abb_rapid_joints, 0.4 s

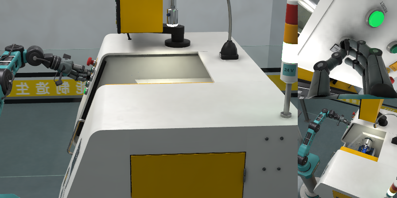R joints -83 49 43 74 24 -132, 366 581 1241, 90 14 -41, -39 67 -63, 2, tips 0 -9 121, 19 9 123, 0 8 124, -19 -1 120. Camera 529 -1418 1871, 5 94 -35, 100 -5 -1
MoveAbsJ [-83.0,48.6,42.8,73.6,23.9,-131.9], vmax, fine, tool0;
g_MoveTo 1.5;
Set_thumb [0.0,-8.6,121.2];
Set_index [19.3,8.9,123.2];
Set_middle [0.0,7.8,123.7];
Set_ring [-19.3,-0.6,120.0];

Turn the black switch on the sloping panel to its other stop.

MoveAbsJ [-83.0,49.0,41.8,73.9,24.4,-134.6], vmax, fine, tool0;
g_MoveTo 3.4;
Set_thumb [0.0,-9.9,121.3];
Set_index [19.3,10.7,123.5];
Set_middle [0.0,8.6,123.5];
Set_ring [-19.3,1.0,120.0];
